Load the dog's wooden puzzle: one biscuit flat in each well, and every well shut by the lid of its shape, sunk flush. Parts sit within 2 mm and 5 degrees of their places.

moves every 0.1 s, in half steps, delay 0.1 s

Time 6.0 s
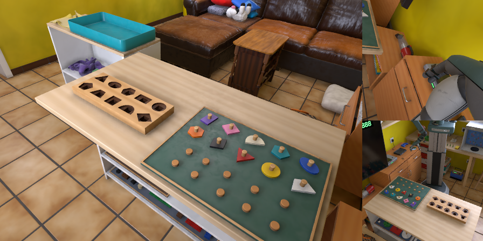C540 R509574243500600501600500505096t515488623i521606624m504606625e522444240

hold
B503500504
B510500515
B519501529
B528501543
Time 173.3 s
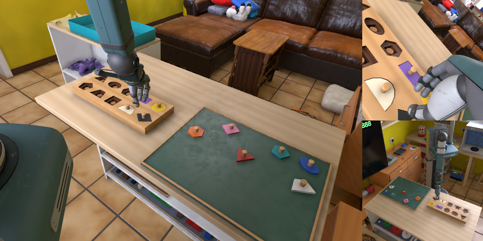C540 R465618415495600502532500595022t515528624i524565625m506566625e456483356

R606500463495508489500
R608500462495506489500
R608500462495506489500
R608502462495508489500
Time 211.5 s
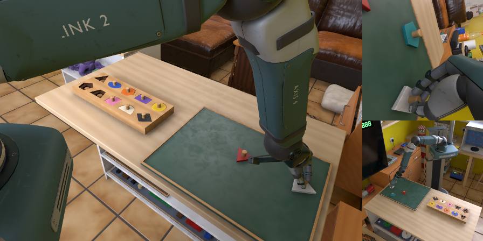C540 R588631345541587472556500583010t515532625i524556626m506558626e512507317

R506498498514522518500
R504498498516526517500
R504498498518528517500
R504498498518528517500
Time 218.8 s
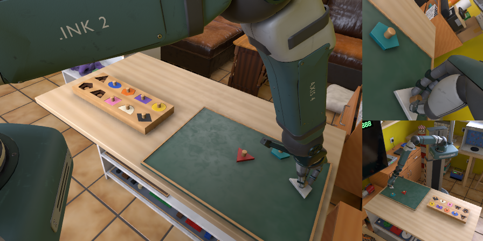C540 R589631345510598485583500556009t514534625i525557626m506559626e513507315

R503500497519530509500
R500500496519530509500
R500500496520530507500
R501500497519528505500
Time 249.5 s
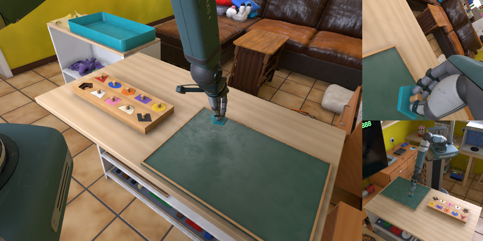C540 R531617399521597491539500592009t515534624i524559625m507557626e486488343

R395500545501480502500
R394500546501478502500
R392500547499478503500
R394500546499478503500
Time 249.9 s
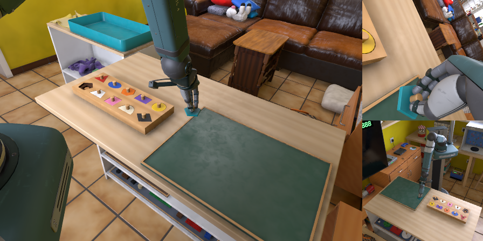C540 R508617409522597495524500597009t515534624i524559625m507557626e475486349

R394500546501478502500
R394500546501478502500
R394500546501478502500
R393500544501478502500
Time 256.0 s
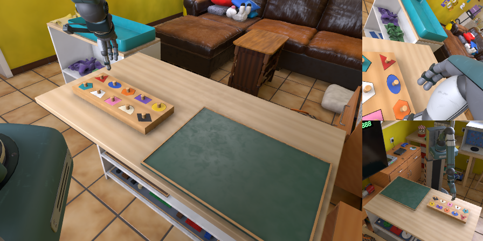C540 R439593438501600501503499600057t515511625i524583626m507583626e439473352

hold
hold
hold
R510514498500502500500t500508500i500494500m500494500
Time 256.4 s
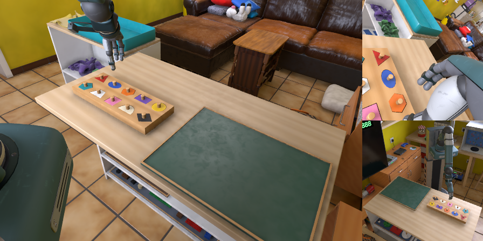C540 R443592436500600501507499600057t515511625i524583626m507583626e440472351

R519530494500504500500t500514500i500488500m500488500
R535554490498508501500t500513500i500488500m500487500
R548570486499512503500i500491500
R561580481501516502500t501504499i500497499m500497499
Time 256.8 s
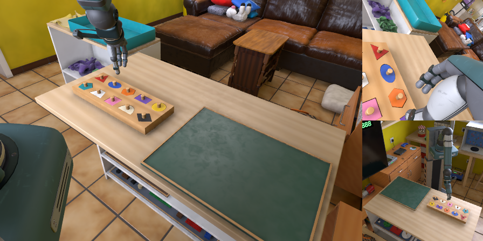C540 R447598435500600500511500599036t515522625i524572626m507573626e443475353

R569576478501518502500t500503500i500496500m500496500
R579566476502520504500t500502499m500497499
R587550475502522504500t500503499
R590530471502522504500t500501500
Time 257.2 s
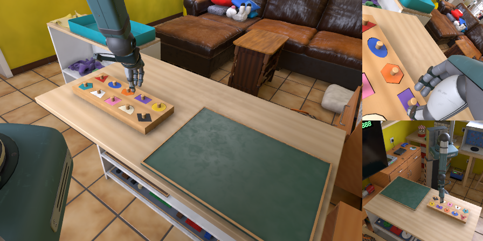C540 R461614431497600500524500597026t515526624i524567626m507567625e451485359

R588512472501522502500t500503500i500498499m500498500
R567504479501516502500t500499500m500500501
R542504487500510500500t500503499i500498499m500499500
R521504493t500499500i500501500
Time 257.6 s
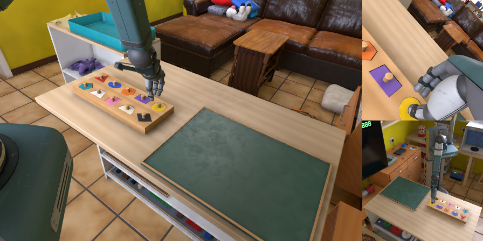C540 R478619425495600502538500592021t515529624i524565625m507566625e460488358

R509504496502502499500t500499501
R504504498
R502502499500500500500i500501501m500500501
hold
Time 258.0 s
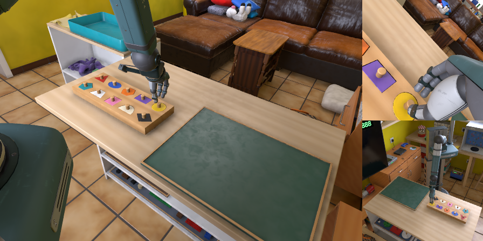C540 R481620425495600503540500592023t515528624i524565625m507565625e461489358

hold
R500514500
R500528500
R500530500
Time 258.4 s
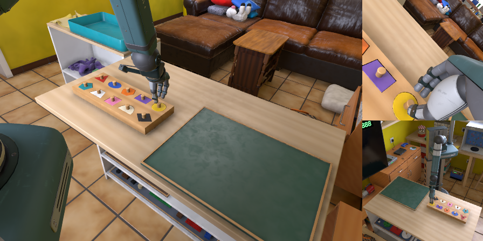C540 R481620425495600502540500592023t515527625i524566626m507565626e462490358

R500524500t500506500i500494500m500494500
R500516500
R499510498t500506500i500493500m500494500
Rt500505500i500493500m500494500
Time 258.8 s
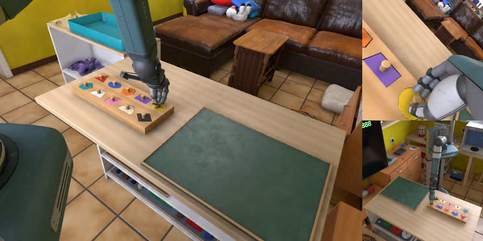C540 R481626425495600502540500592018t515530625i524563626m507563626e462494360

R500500500t500500499i500494500m500494500
Ri500495499m500499499
Rt500504499i500498499m499498498
R499500498499498498500
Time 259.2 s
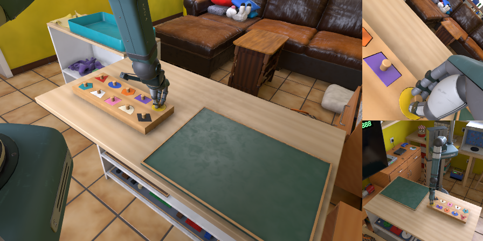C540 R481626425495600502540500592010t515532624i524556626m507557626e462495360

R498500501498492494500
R498500501496484491500
R498500501495482489500
R498498501495484489500
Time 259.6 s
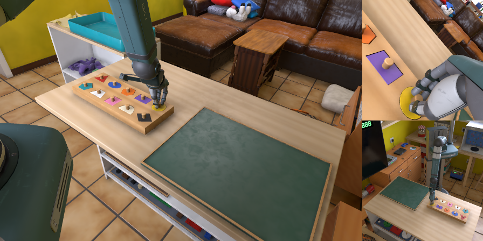C540 R481627425499600500534500594009t515533625i524556626m506558626e462495360

R498498501499488492500
R498500501500492496500
hold
hold
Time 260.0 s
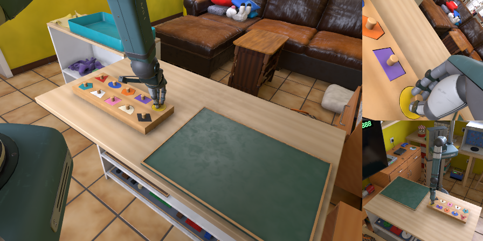C540 R481626425505600499526500597009t515533625i524556626m506558626e462494360

R500500500500500500500t500503499
Rt500501500i500499500m500499500
Rt500499500i500501500m500501500
Rt500497500i500503500m500503500
Rt500495500i500506500m500505500
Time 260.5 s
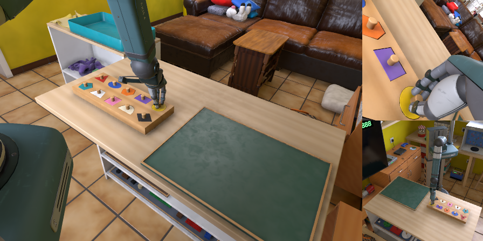C540 R481626425506600499525500597011t515532625i525557626m506559626e461495360

Rt500493500i500510500m500508500
Rt500497500i499507500m500505500
hold
hold
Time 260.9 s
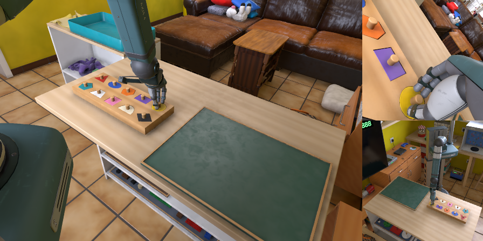C540 R481627425506600499525500597024t515527625i524565626m506566626e462495360

hold
R500496500
R500482500
R501464497
R505446491500502500500
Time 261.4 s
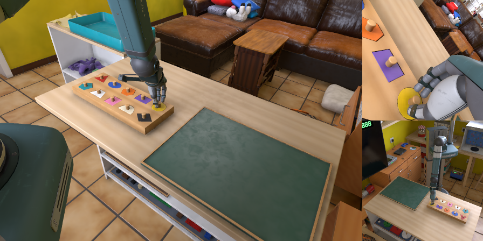C540 R481624425506600499525500597024t515527625i524566626m506566626e461493360

R515432483500504500500t500496500i500504500m500505500
R527430465499510503500t500484500i500516500m500517500
R539436447499514503500t500484500i500516500
R549444436499518503500
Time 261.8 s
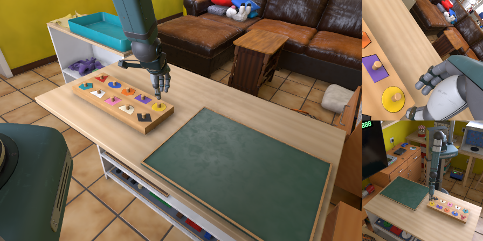C540 R485610419505600499531500595042t515519625i524576626m506576626e461482353

R553454430501520502500
R556464427501522502500
R560470425499522503500
R561474423499524503500
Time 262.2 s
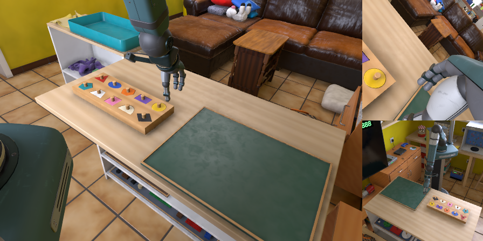C540 R494601406503600500542499591057t515511625i524583626m506583626e465471343

R561476423501524502500
R556480427501522502500
R551486436501520502500
R538492452501516502500
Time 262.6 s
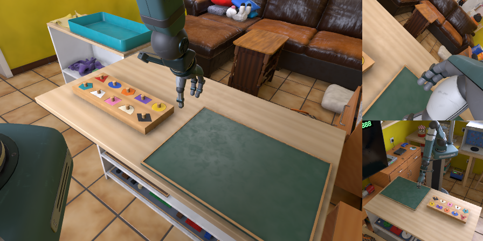C540 R507596388501600500559500581057t515511625i524583626m506583626e469464333

R525494470500510500500
R514498486
hold
hold
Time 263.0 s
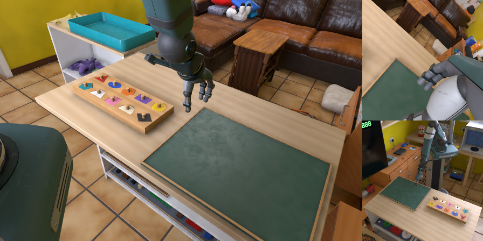C540 R511595383500600501564499577057t515511625i524583626m506583626e471463329

hold
hold
hold
hold
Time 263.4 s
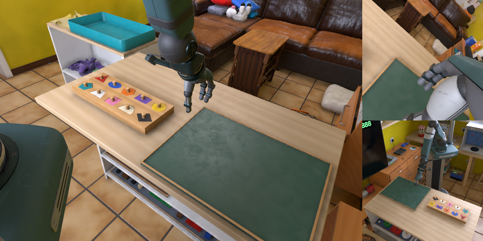C540 R512595383500600500564500577057t515511625i524583626m506583626e472463329

hold
hold
hold
hold
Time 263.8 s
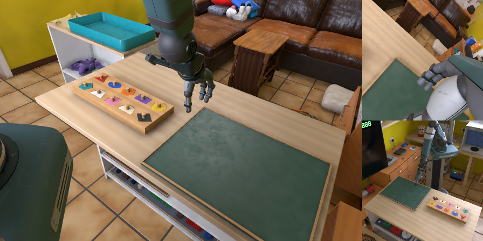C540 R512595383500600500564500577057t515511625i524583626m506583626e472463329

done
